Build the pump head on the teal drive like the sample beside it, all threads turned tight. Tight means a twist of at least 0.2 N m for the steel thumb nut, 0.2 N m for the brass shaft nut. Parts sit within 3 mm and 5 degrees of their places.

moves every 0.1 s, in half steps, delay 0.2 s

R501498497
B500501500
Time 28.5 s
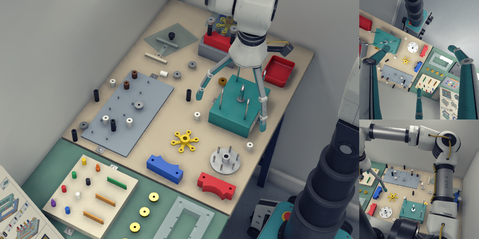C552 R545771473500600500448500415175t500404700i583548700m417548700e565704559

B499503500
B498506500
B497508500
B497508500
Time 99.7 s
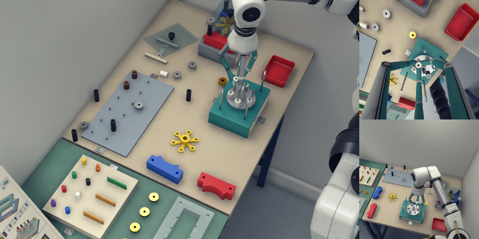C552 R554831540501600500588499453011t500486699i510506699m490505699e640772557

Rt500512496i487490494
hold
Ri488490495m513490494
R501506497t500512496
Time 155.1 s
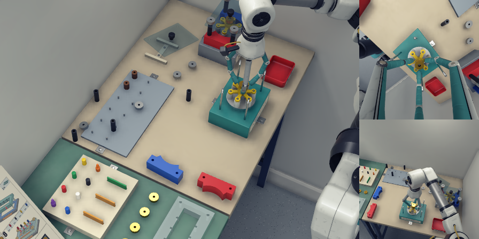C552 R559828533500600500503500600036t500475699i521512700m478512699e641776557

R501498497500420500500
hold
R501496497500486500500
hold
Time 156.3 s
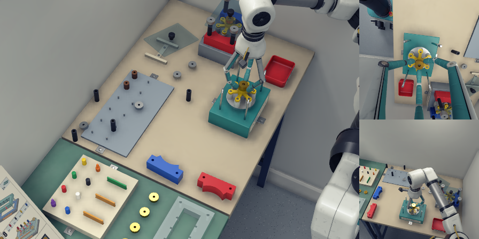C552 R559828533500600500438500578028t500480699i518510699m482510699e641777557

R500498496500628500500t500507498i489494496m510494497e504494498
R501496497500640500500t500514495i481490492m518490493
R501496497502644499500t500518493i476488490m522487490
R501496497500648500500t500516494i476490491m521486491
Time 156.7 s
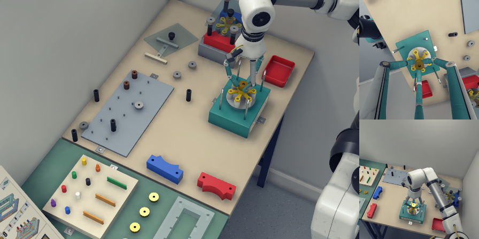C552 R559828533500600500489500599021t500483699i515507699m485509699e641777557

R501496497500648500500i475492491m520485491
R501496497500648500500i475493491m519484491e511494499
R503496496502646499500
R503496496502646499500i475493491
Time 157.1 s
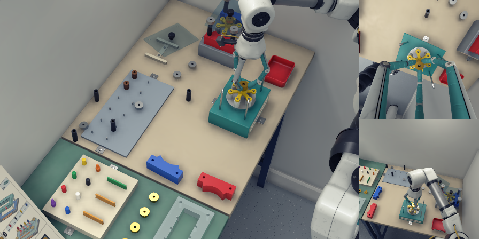C552 R558828533500600500557500582019t500485698i515505698m486510698e641776557

R503496496502646499500
R503496496500648500500
R502496495500648500500
R502496495500648500500i475494491m520484491
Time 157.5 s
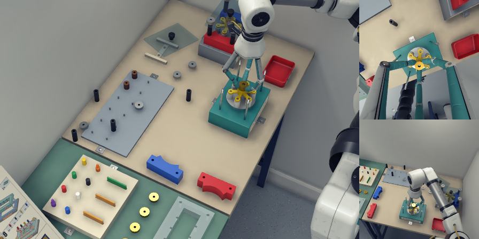C552 R558828533500600500600500504019t500484698i515506698m486509698e641775557

R502496495500646500500e506498499
R502496495500646500500
R501496493500646500500
R501496493500648500500e504494498
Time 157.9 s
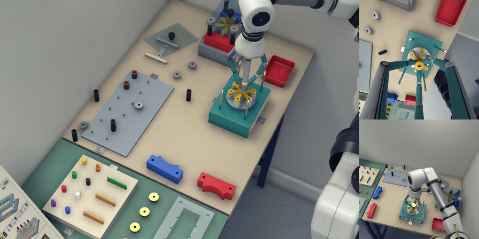C552 R559828533500600500571500429019t500484698i514506698m485508698e641776557

R499496494500648500500
R499496494500648500500
R499496494500646500500
R499496494500646500500i476495491
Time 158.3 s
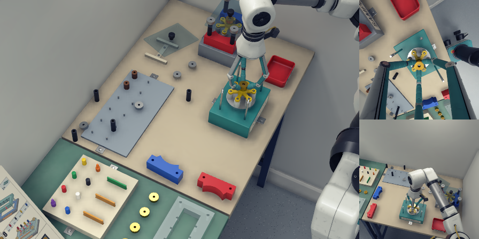C552 R559828533500600500496500400019t500484698i514506698m485508699e642775557

R497496495500646500500e506494499
R498496496500640500500
R498496496500602500500
hold
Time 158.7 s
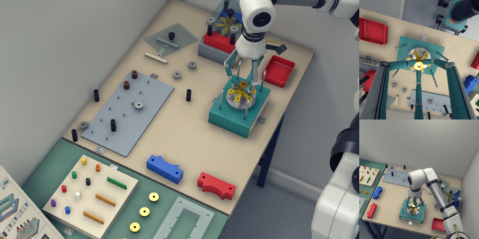C552 R559828533500600500424500435019t500484698i513507698m484508699e642774556

hold
hold
hold
Rt500515495i477493491m523486490
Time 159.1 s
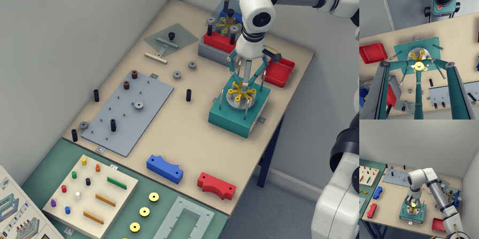C552 R559828533500600500407500464019t500484698i513508698m484507699e642774556

R498496496500498500500t500508498i488496497m512493496
R498496496500492500500t500500499i499500500m500500501
R499496498500464500500t500499500i501501500m499500500
R499496498501420502500t500499500i501501500m499501500
R499498498501382502500t500499500i501501499m499501499
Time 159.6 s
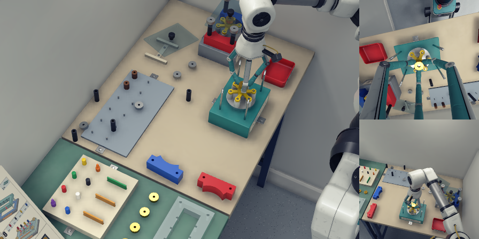C552 R559828533500600499407500463021t500483698i514508699m483508699e642774556

R499498498501360502500t500498500i502501500m498502500
R501498497502352499500t500495500i506503500m497503500e504502500
R501498497502350499500t500495501i507503501
R501496497502348499500i504502501
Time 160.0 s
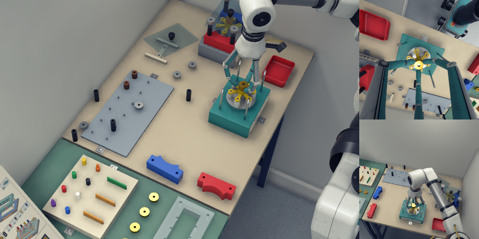C552 R559828533500600500448499415027t500480698i516510699m481509699e642775556

R500498496500348500500m499501500
R501498497500348500500
R501498497500350500500m500501500e506500499
R503498496500348500500
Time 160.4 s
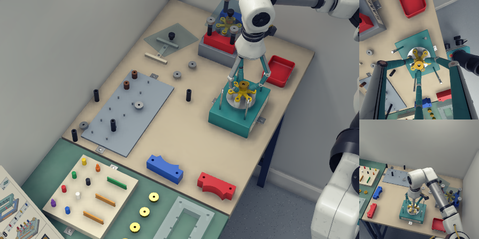C552 R559828533500600500529500404036t500476699i522512700m479512699e642775557

R500496496500348500500
R500496496500348500500
R501496497500348500500
R501498497500348500500
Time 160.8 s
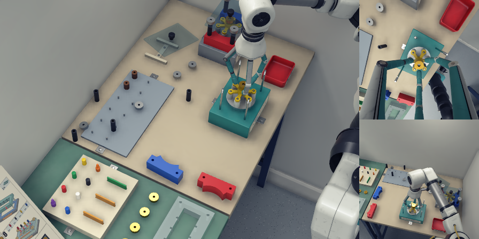C552 R559828533500600500591500459036t500476699i522512700m479512699e642775557

R501498497500348500500e509502500
R501498497500350500500
R500498496500350500500
R501496497500348500500
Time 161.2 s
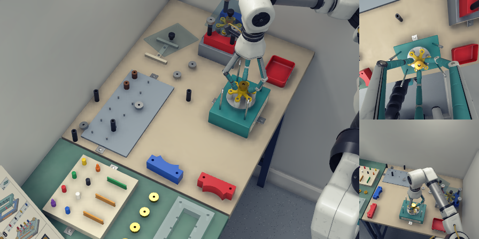C552 R559828533500600500591500541036t500476699i522512700m479512699e641776557

R501498497500348500500
R501498497500348500500e506502499
R501498497500348500500
R501496497500348500500
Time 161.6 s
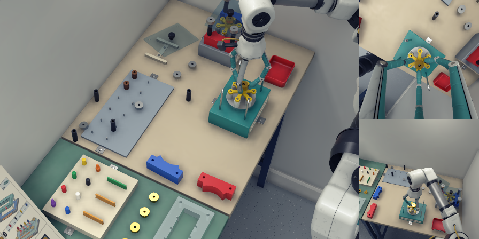C552 R559828533500600500530500596036t500476699i522512700m479512699e641776557

R501496497500348500500
R501498497500374500500
R500498496500420500500
R500498496500462500500
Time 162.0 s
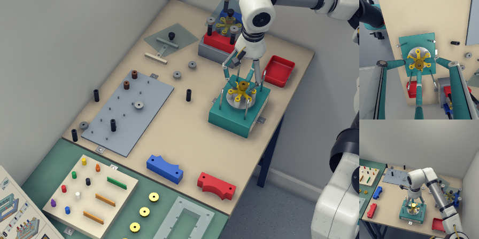C552 R559828533500600500457500590036t500476699i522512700m479512699e641777557

hold
hold
hold
R501498497500506500500t500502500i497498500m502499500
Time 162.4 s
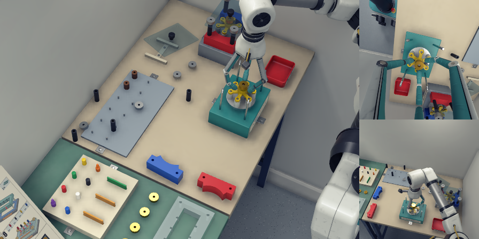C552 R559828533500600500429500570036t500476699i522512700m479512699e641777557

R501498497500512500500t500505500i495497500m504498500
R501498497500522500500i495497500e511494499
R501496497500536500500t500505500i496498500m504498500
R501496497500568500500t500501500m500499500
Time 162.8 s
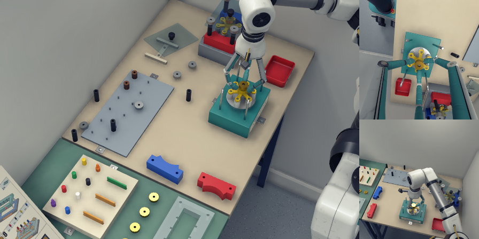C552 R559828533500600500431500572029t500479699i518510700m481511699e641777557

R501496497500604500500t500505498i492496497m507496498
R501498497500630500500t500511496i484491494m515491495
R501498497500642500500t500513496i483491493m516491494
R501498497500646500500i482493494m514491495e504496498
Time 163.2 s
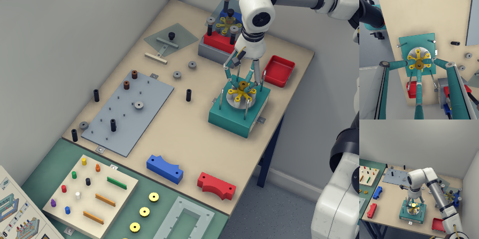C552 R559828533500600500465500594022t500483699i515508699m485509699e641776557

R501496497500648500500m513490495
R501496497502648499500i481494493m513489494
R501498497500648500500i480494493m514488494
R501498497500648500500t500512496
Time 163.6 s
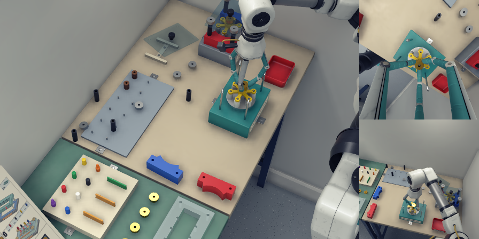C552 R559828533500600500544500590020t500484698i515506699m486510699e641776557

R503498496500650500500t500514496i478493492m517487493e511496499
R503496496502650499500t500514495i477492491m517487492
R503496496502648499500t500516494i475491490m520486491
R502496495500648500500
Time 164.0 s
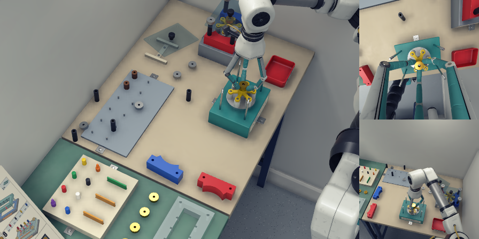C552 R559828533500600500593500537020t500484698i515506699m486509699e641776557

R502496495500648500500m520485491
R502496495500648500500i475492490e506498499
R502496495500648500500
R502496495500648500500
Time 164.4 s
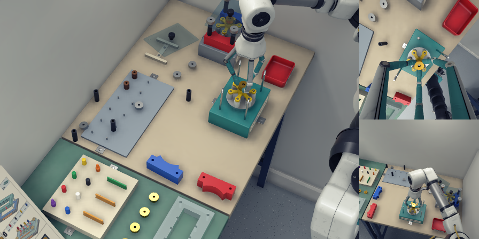C552 R559828533500600500585500448019t500484698i514506699m485509698e642776557

R502498495500648500500
R499496494500648500500e506494499
R499496494500648500500
R500496496500648500500
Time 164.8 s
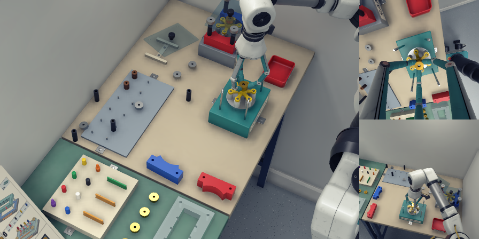C552 R559829533500600500519500402019t500484698i514507699m485508699e642775557

R500496496500648500500
R498496496500650500500t500516495i475493491
R498496496500642500500
R498496496500604500500t500514496i478494492m519487492
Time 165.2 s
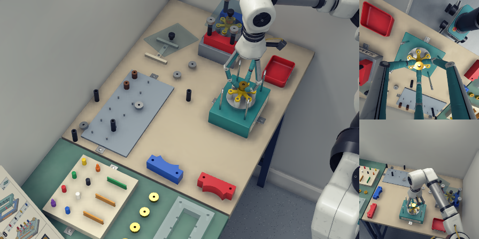C552 R559829533500600500440500420019t500484698i514507699m485508699e642774556

Rt500516495i475493491m521486491
hold
Rm521486490
hold
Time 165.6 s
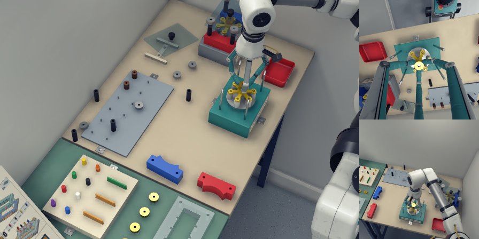C552 R559829533500600500408500461020t500484698i514507699m485508699e642775556

hold
R499496498500494500500t500508498i488496496m511493496
R499496498500482500500t500500501i500499500m501500500e506496499
R499496498500442500500t500499500i501500500m499500500
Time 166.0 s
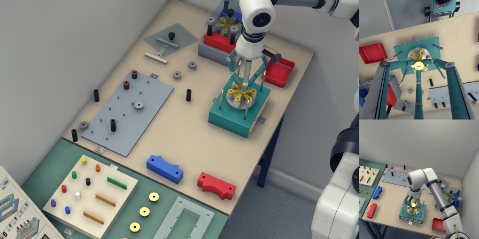C552 R559829533500600500407500464020t500484698i513507699m484508698e642775556

R499498498500400500500t500499500i501501500m499501500
R501498497500368500500t500499499i501501500m499502500
R501498497500356500500t500498500i502501500m498502500e509502500
R501498497500350500500t500495500i506503500m497502500
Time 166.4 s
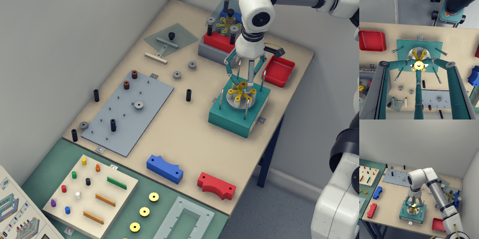C552 R559828533500600500425500434025t500481699i516509699m483509699e642774557

R501498497501350502500t500495501m497502501
R501498497501348502500
R501498497500348500500i501501500m499502500
R501496497500348500500e504504500
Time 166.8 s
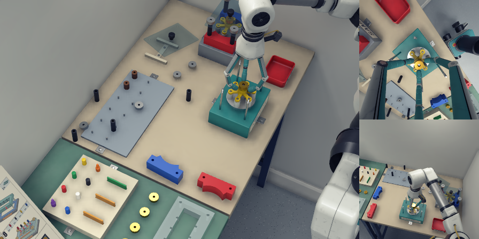C552 R559828533500600500498500400035t500476699i521512699m479511699e642775557

R500498496500348500500
R500498496500348500500m499500500
R500498496501348502500e506500499
R501498497501350502500
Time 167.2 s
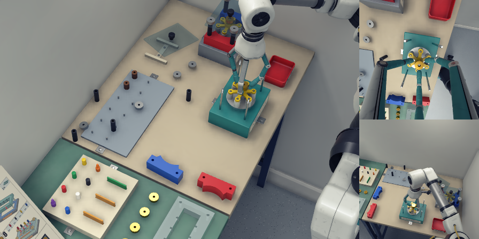C552 R559828533500600500574499433036t500475700i522512700m479513699e642775557

R501496497501350502500
R503496496500350500500
R501498497500348500500
R501498497500348500500e506502499
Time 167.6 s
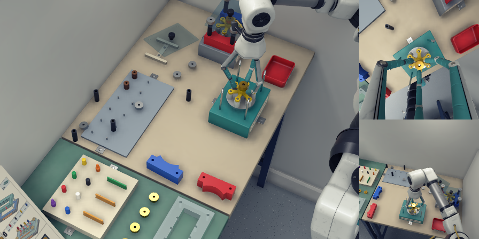C552 R559828533500600500599500510037t500475700i522512700m478512699e642775557

R501498497500348500500
R501496497500348500500
R500498496500348500500
R499498498500348500500
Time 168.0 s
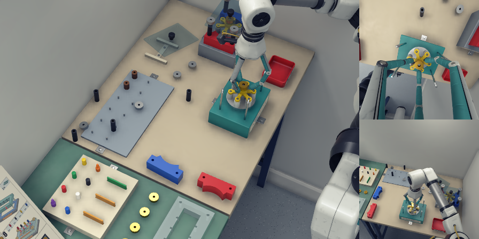C552 R559828533500600500558500582037t500475700i522512700m478512699e641776557

R501498497500348500500e509502500
R501496497500348500500
R501496497500356500500
R500496496500396500500
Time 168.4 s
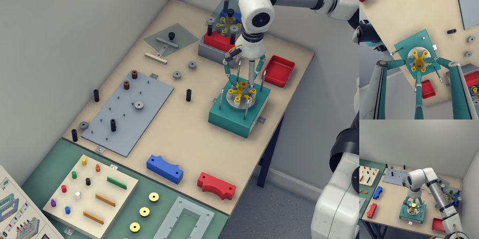C552 R559829533500600500477500597037t500475700i522512700m478512699e641777557

R501498497500442500500
hold
R501498497
hold
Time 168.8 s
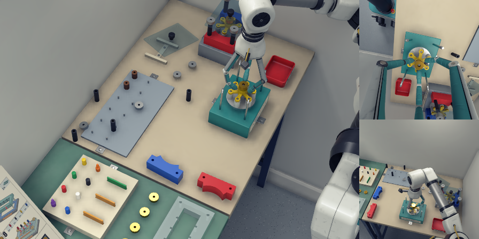C552 R559828533500600500429500571037t500475700i522512700m478512699e641777557

hold
R501498497500506500500t500505500i496498500m504498500
R501498497500512500500
R501498497500522500500t500505500i496498500m504498500
R500496496500536500500t500504500i496498500m504498500
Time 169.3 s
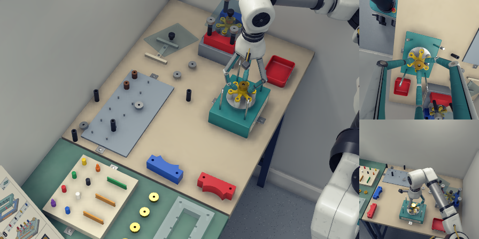C552 R559828533500600500428500570036t500476700i521512700m479512699e641777557

R500496496500568500500t500503499i496498499m503498499
R500496496500604500500t500509497i489493496m511494496e506498499
R501498497500630500500t500514495i483490493m517490493
R501498497500642500500i484491494m516490494
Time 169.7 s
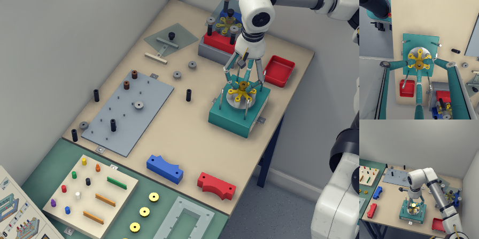C552 R559828533500600500443500582024t500482699i516509699m484510699e641777557

R501498497502646499500m514491495e506494499
R501496497502648499500
R500496496502650499500i483492494
R501496497501650502500
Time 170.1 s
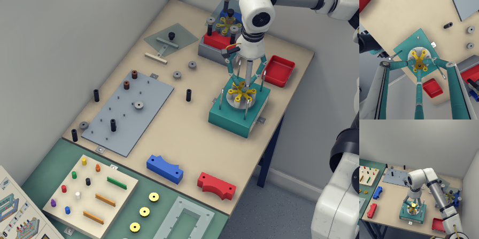C552 R559829533500600499515501599020t500484698i515508699m486509698e641777557

R501496497501648502500
R501498497500648500500e511496499
R501498497500648500500
R501496497500650500500
